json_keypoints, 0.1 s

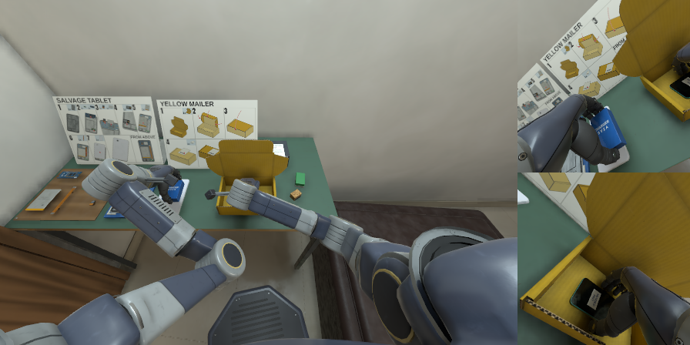R 483 -35 19, 0 -6 -100, 98 -19 1, 65, tips 15 5 125, 21 85 125, 4 86 126, -13 83 122, -28 84 110. L 493 209 129, 1 0 -100, -98 19 -1, 71, tips 16 -4 125, 21 -91 126, 4 -90 125, -13 -90 122, -28 -87 109. Base. Camera 110 -14 616, 64 -12 -76, -18 -98 0
{"right": {"points": [482.8, -28.0, 138.6, 441.1, -27.3, 18.4, 524.7, -43.1, 19.4], "thumb": [14.7, 5.5, 124.7], "index": [21.2, 85.3, 125.2], "middle": [4.2, 85.7, 125.8], "ring": [-12.6, 83.3, 121.5], "little": [-27.7, 84.3, 109.5]}, "left": {"points": [491.8, 209.0, 249.2, 448.9, 217.4, 128.6, 538.0, 200.4, 129.8], "thumb": [15.6, -4.5, 124.5], "index": [20.9, -90.6, 125.6], "middle": [4.3, -89.8, 125.5], "ring": [-12.7, -89.6, 121.6], "little": [-27.9, -87.3, 109.2]}, "base": [0.0, 0.0, 0.000]}

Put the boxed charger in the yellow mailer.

{"right": {"points": [483.0, -28.2, 138.7, 439.8, -27.1, 18.5, 526.0, -43.4, 19.4], "thumb": [14.7, 4.7, 124.6], "index": [21.1, 87.4, 125.2], "middle": [4.2, 88.2, 125.7], "ring": [-12.6, 87.8, 121.4], "little": [-27.0, 87.3, 109.4]}, "left": {"points": [491.7, 208.7, 249.5, 456.0, 215.9, 129.0, 530.8, 201.6, 130.0], "thumb": [14.7, -15.9, 124.4], "index": [20.8, -87.2, 125.7], "middle": [3.9, -83.7, 125.1], "ring": [-12.6, -86.7, 121.6], "little": [-27.8, -88.2, 108.8]}, "base": [-0.2, -0.1, 0.000]}
